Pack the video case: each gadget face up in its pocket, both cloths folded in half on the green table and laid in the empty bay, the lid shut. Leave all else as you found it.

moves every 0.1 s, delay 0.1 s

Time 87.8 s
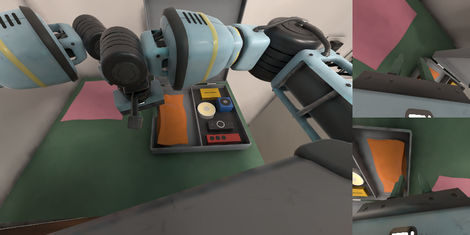C554 R477581307497599515407503463035e553530313 L455581346503593537586478547039e402526268

R480499523500481505500 L462499503494482504500e500494499
R480500523500482506505 L463500503495482504504
R480499523500482506500 L463499503496482504500
R481500523501482505505 L462501503496482505505
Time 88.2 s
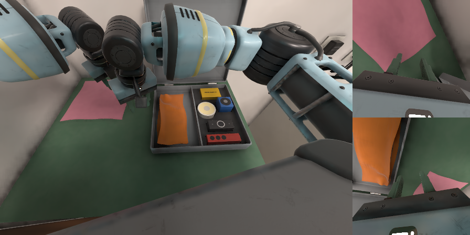C554 R468581317486598511421496439044e552533313 L438581347489596528571488570048e402525267

R481500523501482505500 L461500503496482506500
R480500522502482506505 L462500503497481506505
R480500522502482507500 L463500503498481506500
R480500523503482507504 L462501502499482506504e505498503
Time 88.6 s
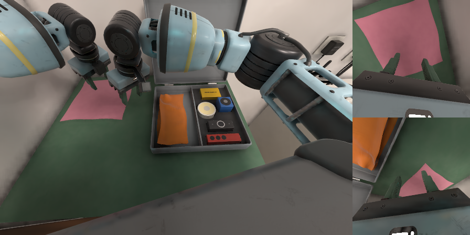C554 R460581327476597508441491420054e549536312 L421581349475595518549497587058e403525268

R480499523504482506500 L462500503499482507500
R481500523504483506505 L462499503500482508505
R481501523504483507500 L463501503500482508500
R480500523505483507505 L462502503501483508504
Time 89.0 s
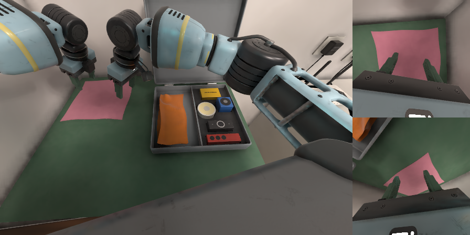C554 R451581337465594504464490407063e543539311 L405581350462592508524501597067e406525270

R480500523506483507500 L463507503502484509500
R480501523506483507504 L466514503502485509500
R481509522506484507500 L478522502501490506500
R482517520506486507500 L490524501501495503500
